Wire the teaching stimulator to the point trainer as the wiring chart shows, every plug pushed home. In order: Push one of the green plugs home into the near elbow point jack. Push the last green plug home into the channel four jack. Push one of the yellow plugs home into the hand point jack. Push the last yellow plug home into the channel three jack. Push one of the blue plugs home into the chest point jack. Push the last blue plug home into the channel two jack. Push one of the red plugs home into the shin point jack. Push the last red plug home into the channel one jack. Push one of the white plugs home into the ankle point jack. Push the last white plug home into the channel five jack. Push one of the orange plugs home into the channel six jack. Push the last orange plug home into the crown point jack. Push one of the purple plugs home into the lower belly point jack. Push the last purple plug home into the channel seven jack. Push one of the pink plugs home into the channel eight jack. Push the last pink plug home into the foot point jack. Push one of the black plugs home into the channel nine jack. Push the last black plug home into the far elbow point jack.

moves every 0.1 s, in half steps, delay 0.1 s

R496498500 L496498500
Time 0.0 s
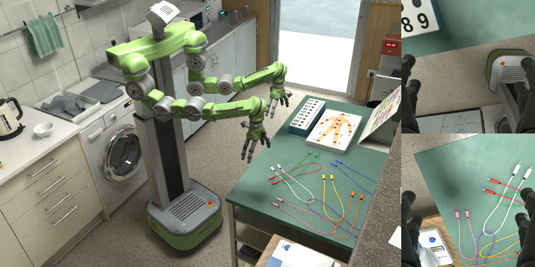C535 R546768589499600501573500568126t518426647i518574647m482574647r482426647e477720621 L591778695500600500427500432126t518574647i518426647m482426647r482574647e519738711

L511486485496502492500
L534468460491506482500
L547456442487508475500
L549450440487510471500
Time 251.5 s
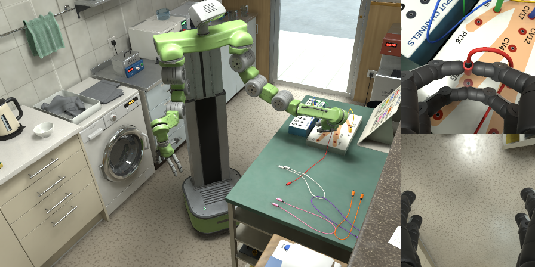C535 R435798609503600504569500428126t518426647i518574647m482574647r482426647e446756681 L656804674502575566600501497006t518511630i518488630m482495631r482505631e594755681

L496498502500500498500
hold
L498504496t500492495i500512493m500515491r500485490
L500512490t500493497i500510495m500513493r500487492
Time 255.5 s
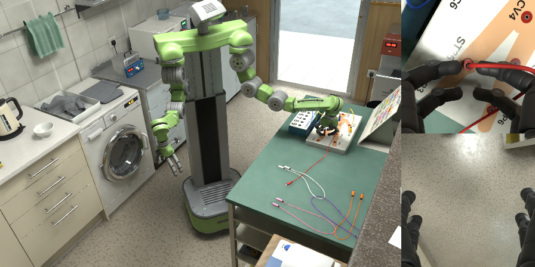C535 R434797609503600503569500428126t518426647i518574647m482574647r482426647e446756681 L656807670501598521600500496017t519517631i518484631m482485631r482515631e590761694

hold
Lt500499500
Lt500496500i500503500m500503500r500497500
Lt500494500i500505500m500505500r500495500
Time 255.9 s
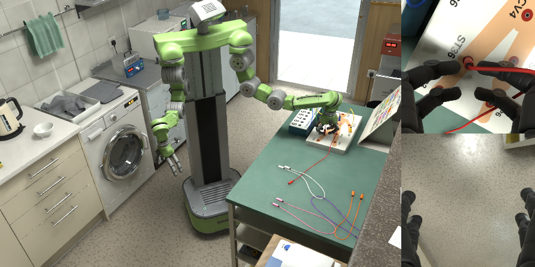C535 R435798609503600504569501428126t518426647i518574647m482574647r482426647e446756680 L656807669501598520600500496013t519514631i518485631m482485631r482515631e590761695

Li500505500m500505500r500495500
Lt500499499i500503499m500502499r500497499
Lt500495497i500509495m500509495r500491495
Lt500501499i500502499m500501499r500498499
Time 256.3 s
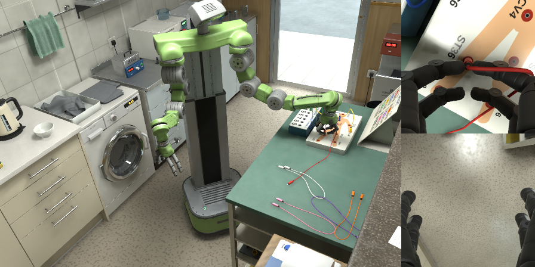C535 R435798609503600503569500428126t518426647i518574647m482574647r482426647e446756680 L656807670501598520600500496004t519511630i518490630m482490629r482510630e590761695

Lt500497498i500507497m500507497r500493497
R498500502 Lt500496498i500507497m500506498r500494498
L498500502t500497499i500504498m500504499r500497499
L496510502t500496499i500506498m500504499r500496499
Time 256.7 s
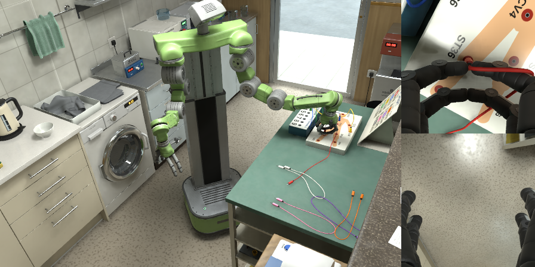C535 R434798609503600504569500428126t518426647i518574647m482574647r482426647e446756681 L656807670501598520600500496002t519510629i518492629m482494628r482506629e590761695

L496524502
L496534502t500497500i500504499m500502500r500498499
L496538502t500498501m500501500r500499500
L496532504t500499501i500503500
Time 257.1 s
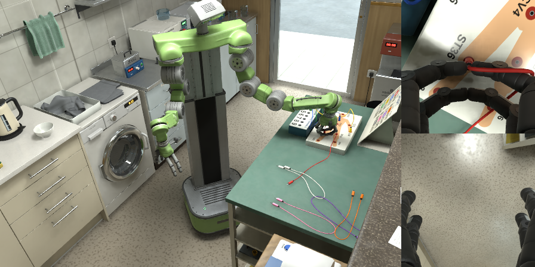C535 R434798609503600503569500428126t518426647i518574647m482574647r482426647e446756680 L656810669502598521600499496003t519510628i518490628m482493629r482506629e590763694

hold
Lt500497501i500506500m500503498r500497498
Lt500496501i500507499m500505497r500495497
hold
L496516506t500499501i500504500m500501499r500499498
L496504506t500503503i500498502m500494501r500506501
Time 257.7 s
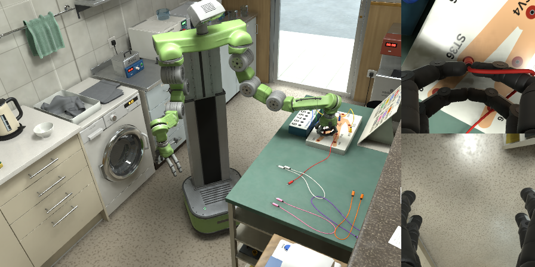C535 R434798609503600504569500428126t518426647i518574647m482574647r482426647e446756680 L656810669502598521600498496003t519510628i518491628m482494629r482506629e590763694

L496492506t500506503i500493503m500490502r500510502
L498482506t500504503i500494503m500493502r500507502
L498474504t500508502i500491502m500491501r500509501
L496472502t500512500i500488500m500488500r500512500
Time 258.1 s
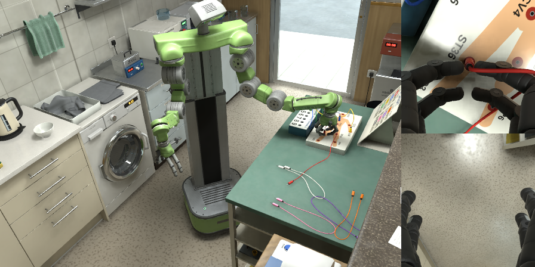C535 R435798609503600504569501428126t518426647i518574647m482574647r482426647e446756681 L656808670501598521600500496013t519515631i518486631m482486631r482514631e589761695

L496474502t500519501i500484500m500484500r500516500
L498478502t500521502i500485503m500485503r500515503
L500486500t499517502i500490503
L500492500t499510500i500496501m500495501r500505501
